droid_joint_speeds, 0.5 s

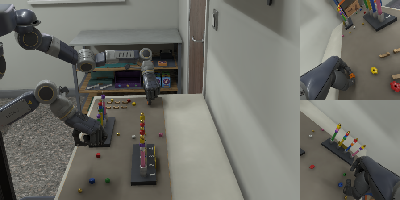R joints -91 -53 99 120 47 -79 19, 423 -318 890, 0 0 -100, 100 1 0, 14, tips 17 26 106, 17 68 108, 7 44 74, -10 40 66, -21 39 59. L joints 30 62 -37 30 69 -86 -89, 612 287 788, 0 0 -100, -26 96 0, 1, tips 15 -35 124, 16 -60 126, 6 -44 70, -9 -40 62, -20 -39 56. Torso joints 529. Base. Camera 630 -1271 1462, -1 92 -39, 100 0 -3

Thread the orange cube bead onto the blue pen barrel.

[0.00, 0.00, 0.00, 0.00, 0.00, 0.00, 0.00, 0.85, 0.000, 0.000, 0.000, 0.000, 0.000, 0.000, 0.000, 0.000, 0.000, 0.000, 0.000, 0.000, 0.000, 0.000, 0.000, 0.14, -0.22, -0.10, 0.84, -0.01, -0.23, 0.50, 1.00, 0.000, 0.000, 0.000, 0.000, 0.000, 0.000, 0.000, 0.000, -0.009, -0.001, -0.001, -0.006, -0.001, -0.002, -0.004, 0.001, 0.000, 0.000, 0.000]
